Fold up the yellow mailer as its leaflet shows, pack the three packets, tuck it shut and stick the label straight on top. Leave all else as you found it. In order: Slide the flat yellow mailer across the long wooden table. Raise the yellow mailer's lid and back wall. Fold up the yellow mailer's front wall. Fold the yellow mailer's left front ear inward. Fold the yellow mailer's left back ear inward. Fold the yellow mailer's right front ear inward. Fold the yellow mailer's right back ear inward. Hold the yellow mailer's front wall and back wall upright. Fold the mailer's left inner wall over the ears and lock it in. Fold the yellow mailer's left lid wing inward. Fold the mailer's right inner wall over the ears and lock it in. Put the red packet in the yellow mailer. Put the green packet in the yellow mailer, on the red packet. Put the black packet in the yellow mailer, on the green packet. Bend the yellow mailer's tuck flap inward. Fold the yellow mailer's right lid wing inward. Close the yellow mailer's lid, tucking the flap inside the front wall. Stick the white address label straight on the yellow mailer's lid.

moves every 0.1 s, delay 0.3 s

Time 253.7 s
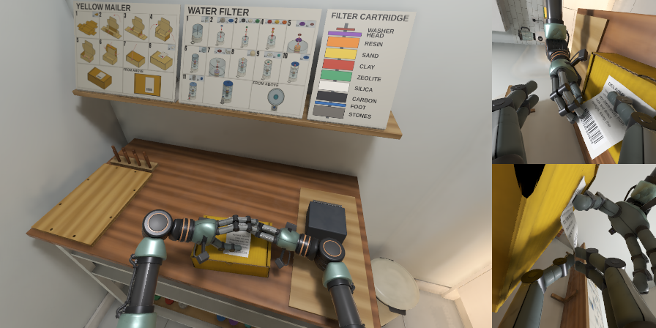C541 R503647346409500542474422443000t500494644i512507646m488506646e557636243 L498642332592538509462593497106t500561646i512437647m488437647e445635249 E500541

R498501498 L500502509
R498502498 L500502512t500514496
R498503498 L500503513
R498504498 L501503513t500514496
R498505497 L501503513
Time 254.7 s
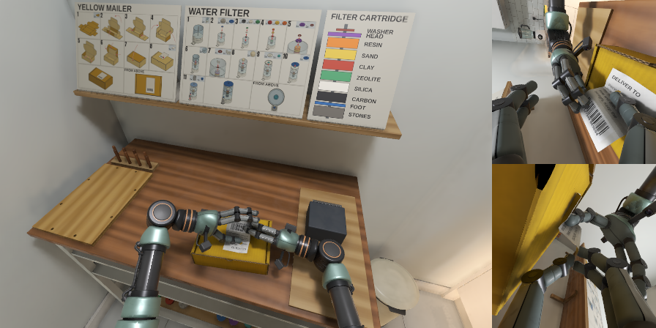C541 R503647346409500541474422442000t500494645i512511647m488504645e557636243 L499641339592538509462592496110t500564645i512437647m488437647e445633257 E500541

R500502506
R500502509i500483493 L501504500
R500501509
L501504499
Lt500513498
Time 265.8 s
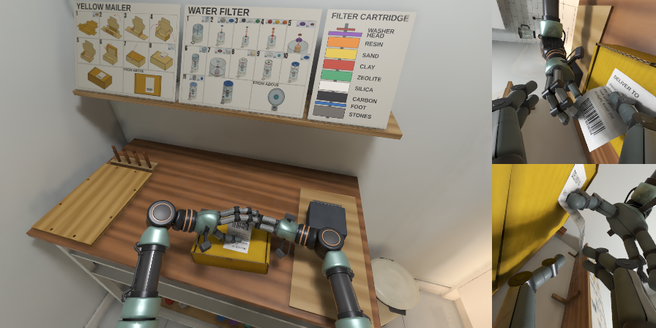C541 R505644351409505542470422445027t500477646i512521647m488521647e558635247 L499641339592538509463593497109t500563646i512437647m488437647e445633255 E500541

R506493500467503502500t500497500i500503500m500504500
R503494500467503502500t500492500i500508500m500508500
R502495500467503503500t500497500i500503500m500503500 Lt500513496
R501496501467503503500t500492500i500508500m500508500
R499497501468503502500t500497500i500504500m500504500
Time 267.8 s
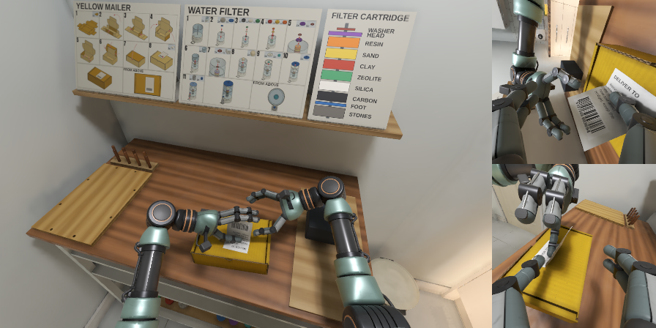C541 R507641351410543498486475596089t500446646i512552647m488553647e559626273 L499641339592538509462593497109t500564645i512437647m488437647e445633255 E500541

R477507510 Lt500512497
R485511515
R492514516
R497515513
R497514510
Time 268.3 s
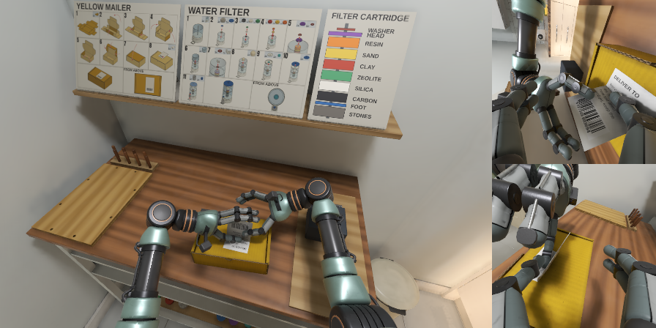C541 R498643352410543498486475596089t500446646i512552647m488553647e553625274 L499641339592538509463593497109t500564645i512437647m488437647e445633255 E500541

R498514506
R498513503t500501500
R499509501
Rt500501500
hold
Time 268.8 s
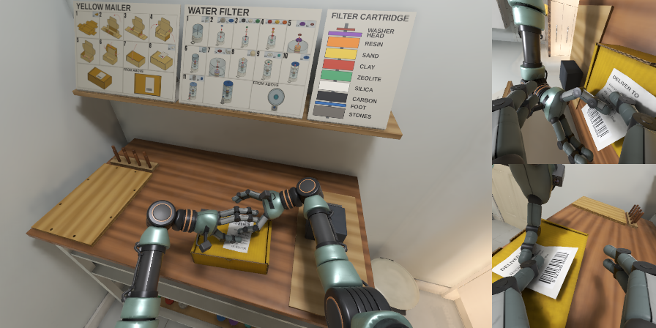C541 R495650358410543497486476596090t500445646i512552647m488553647e551621280 L499641339592538509462593496109t500564645i512437647m488437647e445633255 E500541

hold
R505492499t500502500
R513482500
R522479503t500501500
R528486505501500501500
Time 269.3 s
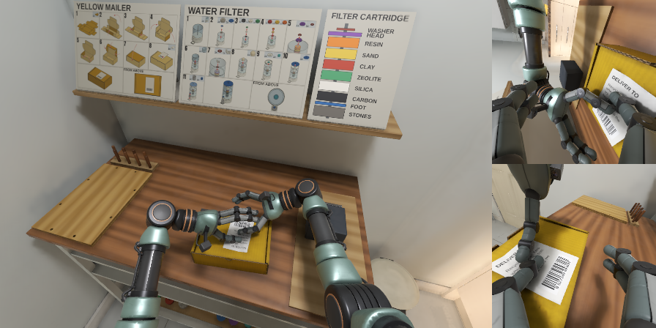C541 R495652358410543497486476596091t500445645i512552647m488553647e552621281 L499641339592538509463593496109t500564645i512437647m488437647e445633255 E500541

R532494509 L501502498
R530500511t500499500 L501501498
R519501507 L501500498
R507500502 L501499498
hold
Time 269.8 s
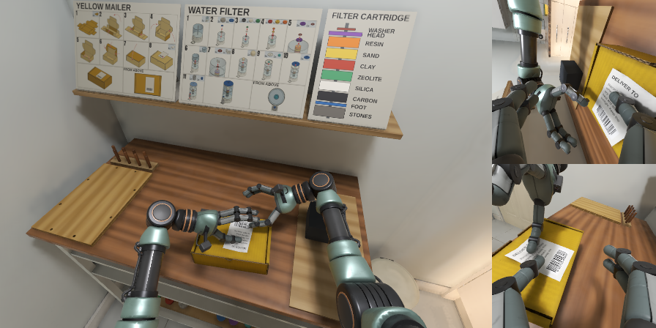C541 R506646360409542498486475596089t500446645i512552647m488553647e559620282 L499641339592538509463593496109t500563646i512437647m488437647e445633255 E500541

hold
L499502499t500509497
Lt500508497
hold
R500499500 Lt500507498
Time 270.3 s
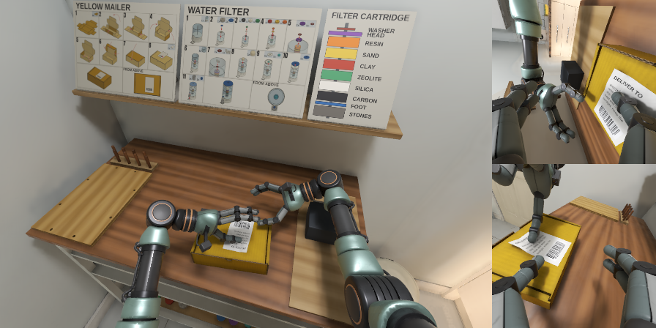C541 R510646362409542498486475596090t500446645i512552647m488553647e562619283 L499640338592537509463593497112t500567645i512437647m488437647e445633255 E500541

hold
R496502502 Lt500506499
R488506507
R483509510 Lt500506499
R483510510 Lt500505499
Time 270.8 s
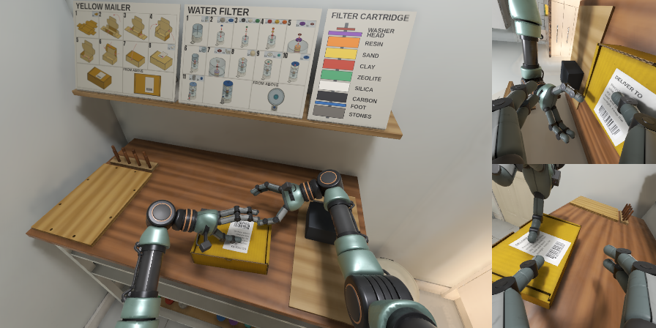C541 R510646362409542498486475596090t500446645i512552647m488553647e562619284 L499640338592537509463593497112t500566645i512437647m488437647e445633255 E500541

R487509507 Lt500505498
R491507504
R495505501 Lt500505498
R497502501
R497501501
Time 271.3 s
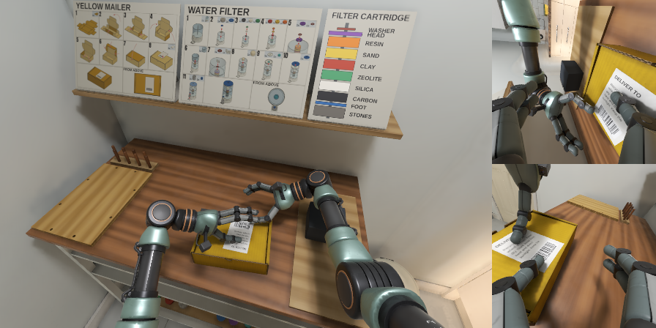C541 R504650367409542498486475596090t500446645i512552647m488553647e558614289 L499641338592538509463593496110t500565645i512437647m488437647e445633255 E500541

R496501501t500501500 Lt500504499
hold
R498500500
Rt500501501 Lt500503500
hold
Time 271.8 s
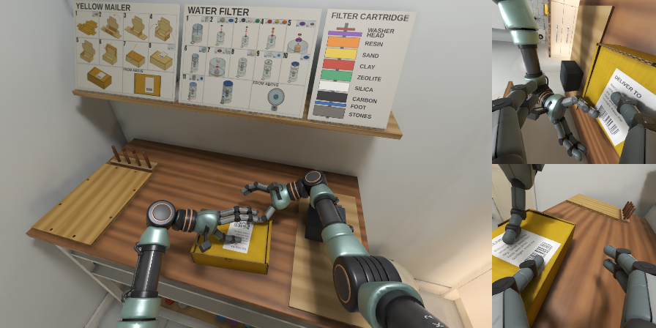C541 R502652368409542498486475596091t500445645i512552647m488553647e556612291 L499641339592538509463593497111t500565645i512437647m488437647e445633255 E500541

Rt500501501
R496501500 L500501499
R489502504t500501500 L500503499
R482502506 L500504499
R480502506t500501500
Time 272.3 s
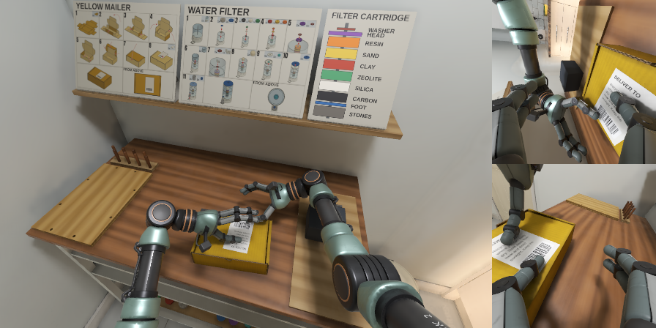C541 R501652368409542498486475596090t500446646i512552647m488553647e556612291 L499641338592538509462593497110t500564645i512437647m488437647e445633255 E500541

R481502502
R483502496
R487502489501500500500
R491502482
R497502480
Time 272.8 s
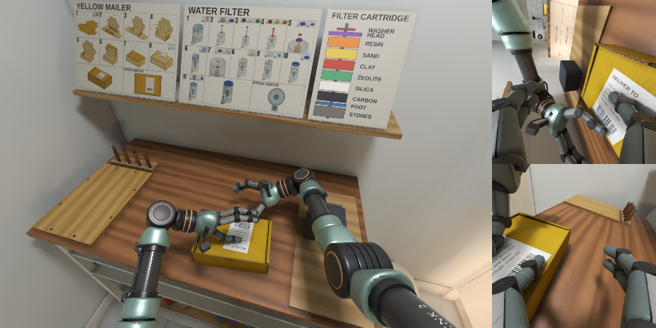C541 R494652371409542497486476596089t500446646i512552647m488553647e552607295 L499641339592538509462593497108t500562646i512437647m488437647e445633255 E500541

R504502481t500497500 Lt500507498
R511502486
R516501493t500496499 Lt500508498
R519501501t500495499
R518501508t500495499 Lt500509498
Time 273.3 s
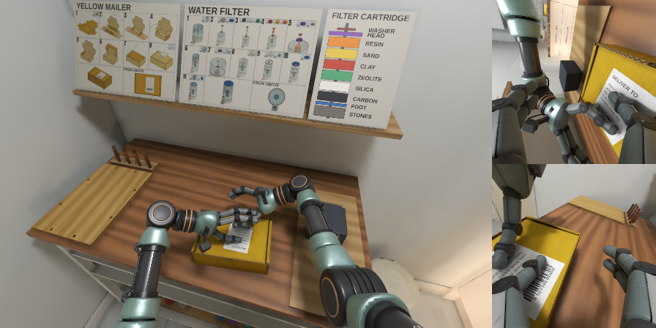C541 R490652364409542498486475596087t500449646i512552647m488553647e550616286 L499641339592538509462593497107t500562646i512437647m488437647e445633255 E500541

R517501512
R519501512
R519501507 Lt500509498
R517502501
R511502493 Lt500510498
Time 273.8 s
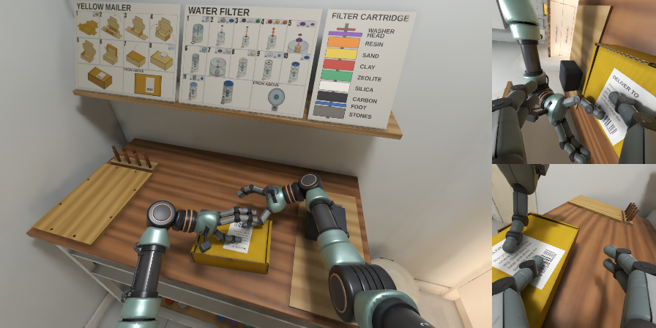C541 R498652365409542497486476596091t500444645i512552647m488553647e554615288 L499641339592538509462593497108t500562646i512437647m488437647e445633255 E500541

R504502486t500499500 L501502499
R499502480t500499500
R497502477
R496502478 Lt500510498
R496502478 Lt500510497
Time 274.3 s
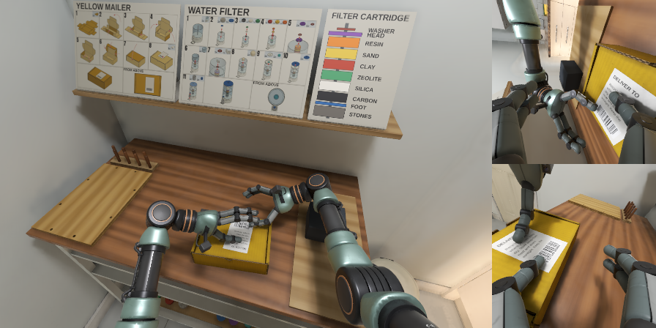C541 R503652364409542498486475596089t500446645i512552647m488553647e558616287 L499641339592538509462593497108t500563646i512437647m488437647e445633255 E500541

R495503478
R495503477 Lt500510497
R495503478t500496500
R496502478
R497502482
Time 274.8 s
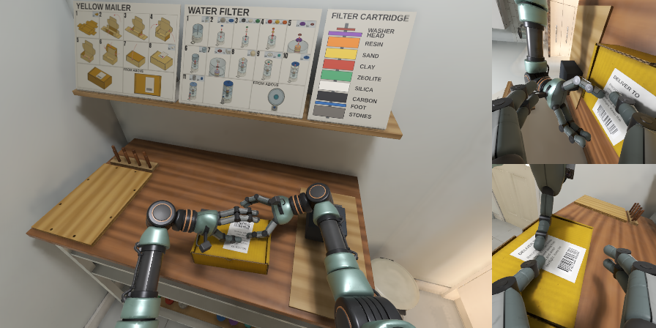C541 R501652353409542498486475596088t500448645i512552647m488553647e556624276 L499641339592538509462593497109t500563645i512437647m488437647e445633255 E500541

R498502490 Lt500511498
Rt500496500
R500502498t500495500 Lt500511497
hold
L499503496
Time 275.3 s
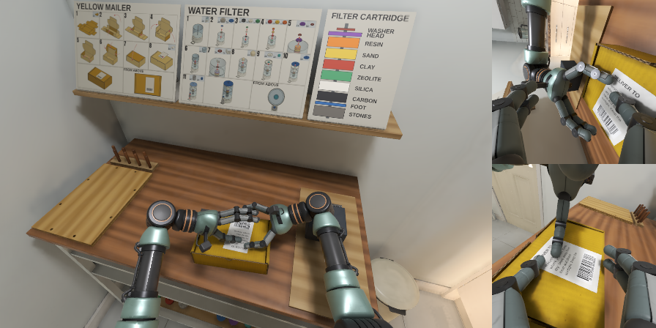C541 R500652346409542498486475596089t500447645i512552647m488553647e554628268 L499641339592538509462593497109t500563646i512437647m488437647e445633255 E500541

R500503498 L497503489
L494503484
Rt500496500 L491503483
L487503488
L484502495
L482502501
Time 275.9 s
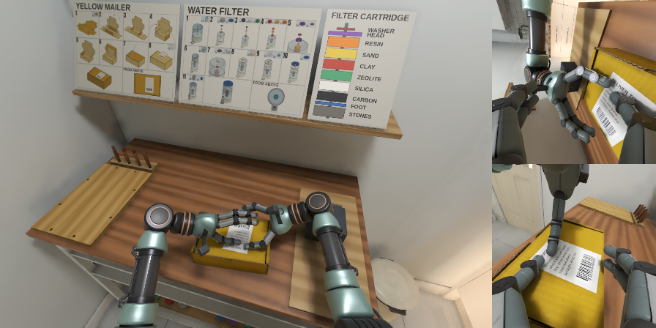C541 R499652346409542497486476596090t500446646i512552647m488553647e554628268 L498641336592537510463593497109t500564646i512437647m488437647e444634252 E500541

L481502504
L486502508
Rt500495499 L493502513
L500502516t500510497
L503502517
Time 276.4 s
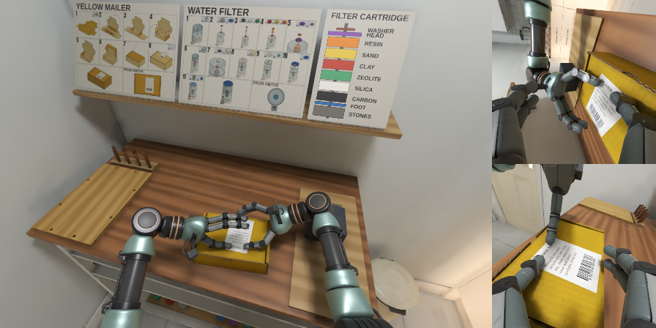C541 R499652346409542497486476596090t500446646i512552647m488553647e554628268 L491641334592537509463593497110t500564645i512437647m488437647e436634251 E500541

L506502515
L510502510500500500500
R501503498 L513502503
L513503495
L509503488t500508498
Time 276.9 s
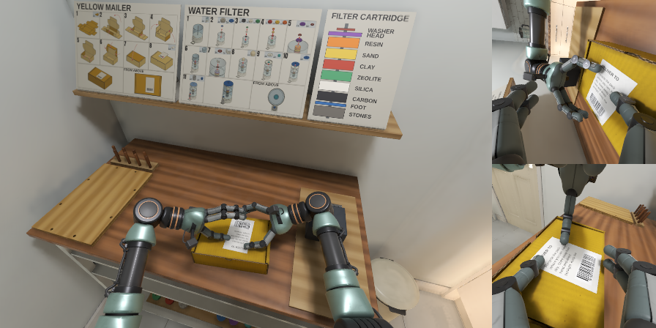C541 R500652346409542497486476596090t500446646i512552647m488553647e554628268 L490641341592537509463593496110t500564645i512437647m488437647e436633258 E500541

L503504483
L499503484
hold
Lt500508498
hold
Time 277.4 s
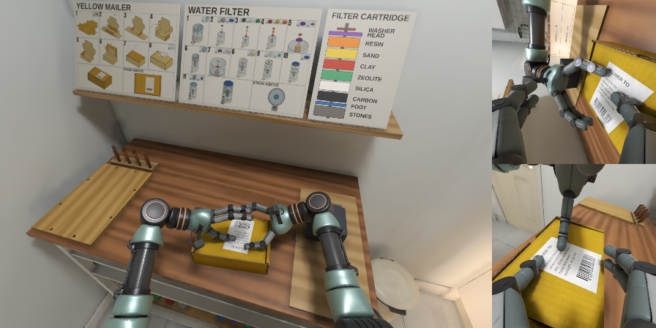C541 R500652346409542497486476596090t500446645i512552647m488553647e554628268 L495641339592538509462593497110t500565645i512437647m488437647e441633255 E500541

hold
R510485496 L490485499t500507499
R520469495 L478469500
R532463494t500501500 L464464502t500501500
R541470492t500503500 L454472502t500495501
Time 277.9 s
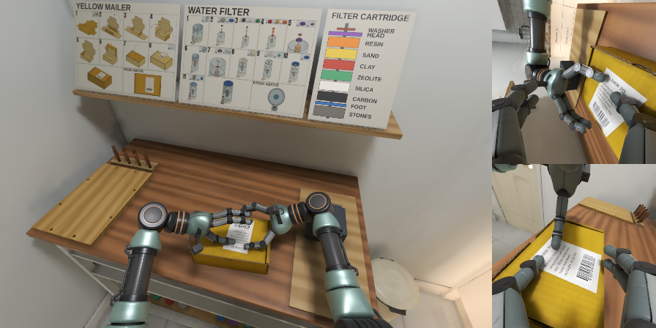C541 R500652346409542497486476596091t500445645i512552647m488553647e554628268 L494641337592537509463593497110t500565645i512437647m488437647e440634253 E500541

R546475491t500504500 L449478503t500494501
R548475492 L447480504t500495501
R548475492 L447480504
R544477492 L450481503
R528484494 L468487502
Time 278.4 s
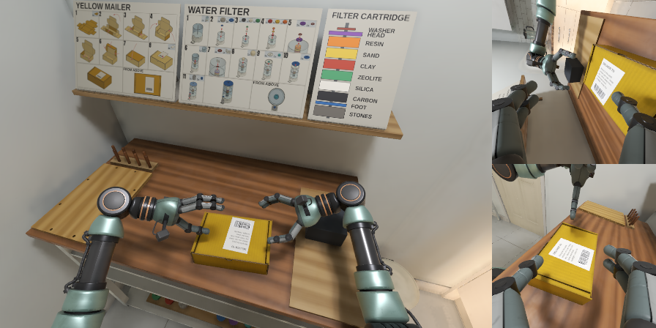C541 R519637343410543498486475596091t500445645i512552647m488553647e568629266 L473627338592538509462593496111t500566645i512437647m488437647e420630257 E500541

R511494497
R501499499 L500499499
hold
hold
hold
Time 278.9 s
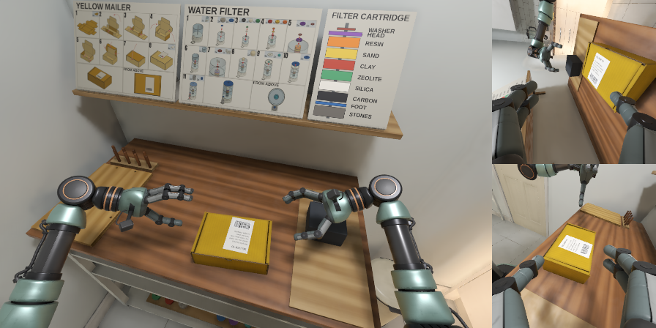C541 R533629340409542498486475596090t500446645i512552647m488553647e585625265 L457620340592537509463593496110t500564645i512437647m488437647e401621259 E500541

L501500498
hold
hold
L500500499
hold
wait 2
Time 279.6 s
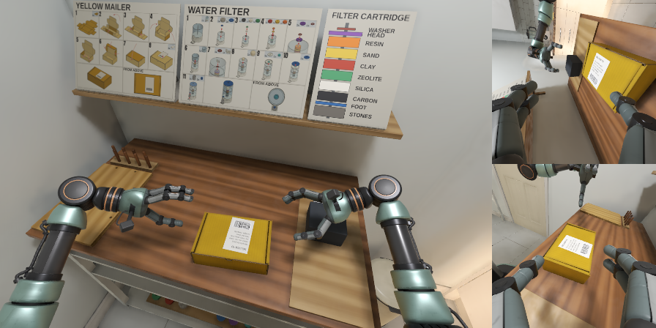C541 R533630340409542498486475596090t500446645i512552647m488553647e585625265 L457621340592537509463593496110t500564645i512437647m488437647e401622258 E500541

hold
hold
hold
hold
hold
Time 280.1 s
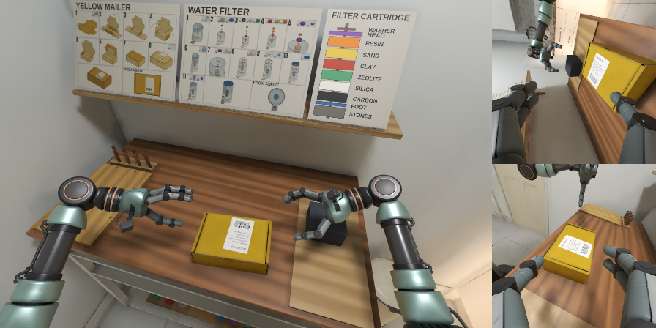C541 R533630340409542498486475596090t500446645i512552647m488553647e585625265 L457621340592537509463593496110t500564645i512437647m488437647e401622258 E500541

done
